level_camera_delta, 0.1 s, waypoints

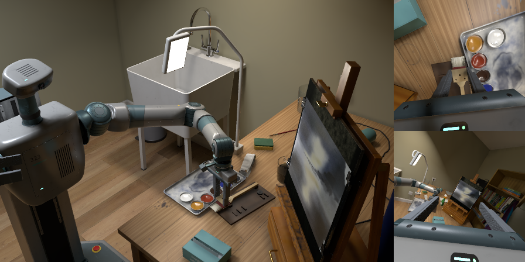R -419 550 697, 91 7 42, 42 -33 -85, 128. L 90 1091 1170, 0 100 0, -60 0 80, 46. Base. Camera 1147, 0 54 84, 100 1 0

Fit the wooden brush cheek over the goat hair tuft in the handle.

R500500500500500500500 L501511501500500500493 B500500500
